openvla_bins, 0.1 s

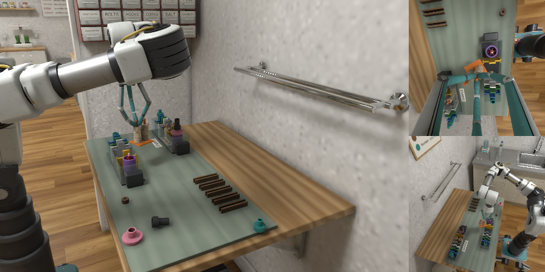R -234 -47 1063, 7 89 45, -99 -1 16, 4, tips 0 -8 199, 7 4 200, -8 4 199. Base. Camera 1332, 0 -93 -38

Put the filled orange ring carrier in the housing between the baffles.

121 127 127 128 138 132 0 128 128 128 128 128 128 128 128 128 128 128 128
